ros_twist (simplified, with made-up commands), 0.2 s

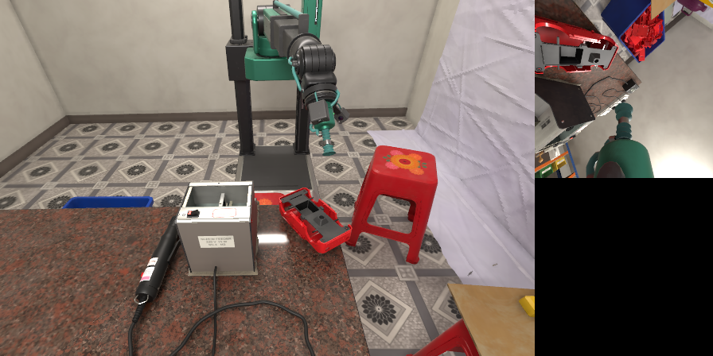R 940 87 189, 76 8 -64, 22 90 38, 40. Camera 1382 -20 465, -80 -2 -60, 0 100 -3

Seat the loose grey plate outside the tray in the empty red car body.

finished: true
